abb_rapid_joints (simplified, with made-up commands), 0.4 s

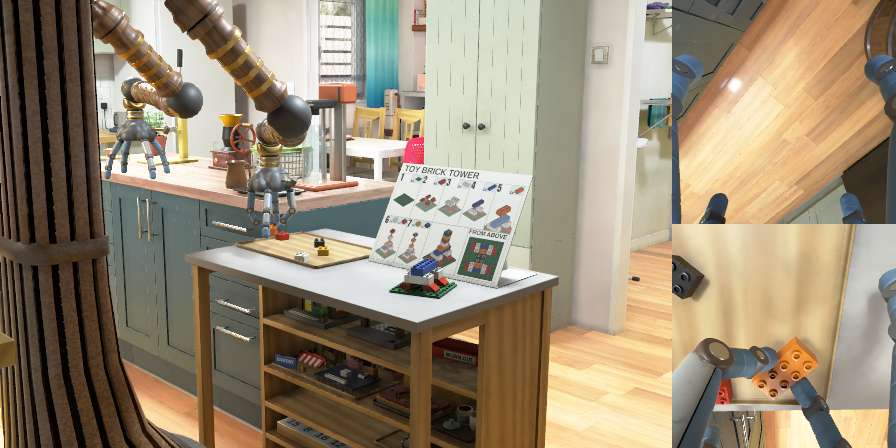R joints 20 43 -90 84 43 -85 -72, 580 58 71, 0 0 -100, -74 67 0, 25, tips 0 -22 178, 121 0 175, 0 23 178, -121 0 174. L joints -4 47 86 97 -48 -98 1, 454 676 186, 0 0 -100, 0 -100 0, 195, tips 0 110 179, 110 0 179, 0 -110 179, -110 0 179. Torso joints 567. Base. Camera -770 -1884 529, 62 76 -19, 77 -64 0
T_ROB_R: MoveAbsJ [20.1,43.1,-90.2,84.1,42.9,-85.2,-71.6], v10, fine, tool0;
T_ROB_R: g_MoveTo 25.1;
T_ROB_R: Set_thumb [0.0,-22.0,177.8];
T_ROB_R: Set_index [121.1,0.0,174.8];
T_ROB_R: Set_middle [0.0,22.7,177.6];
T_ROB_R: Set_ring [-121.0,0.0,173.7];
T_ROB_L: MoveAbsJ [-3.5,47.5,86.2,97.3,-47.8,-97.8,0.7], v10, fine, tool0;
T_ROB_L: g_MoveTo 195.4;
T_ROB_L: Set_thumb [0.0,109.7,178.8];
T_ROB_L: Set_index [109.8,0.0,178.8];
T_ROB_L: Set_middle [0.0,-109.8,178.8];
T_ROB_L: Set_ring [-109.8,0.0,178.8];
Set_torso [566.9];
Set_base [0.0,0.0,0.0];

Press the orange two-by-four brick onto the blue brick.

T_ROB_R: MoveAbsJ [34.6,44.6,-92.7,97.1,44.7,-92.9,-71.5], v300, fine, tool0;
T_ROB_R: g_MoveTo 10.2;
T_ROB_R: Set_thumb [0.0,-3.1,167.1];
T_ROB_R: Set_index [115.0,0.0,176.6];
T_ROB_R: Set_middle [0.0,-5.5,160.8];
T_ROB_R: Set_ring [-115.8,0.0,176.7];
Set_base [0.0,0.2,0.0];
